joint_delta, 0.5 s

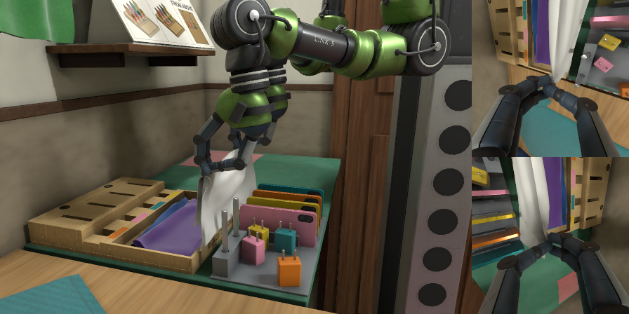R joints -62 6 95 10 -104 77, 327 144 180, 49 -10 -87, 85 -19 50, 0, tips 0 -5 141, 12 4 144, -12 3 144. L joints 29 -19 120 -7 -109 -43, 357 337 180, 49 -11 -87, -85 18 -50, 0, tips 0 -3 139, 12 -7 144, -12 -5 143. Torso joints 803. Base. Camera 251 915 350, 11 -96 -25, -99 -11 -1

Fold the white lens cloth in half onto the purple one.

R510501458515534486500t500516491i500488494m500486493 L487508452490524514500t500488493i500515493m500512494
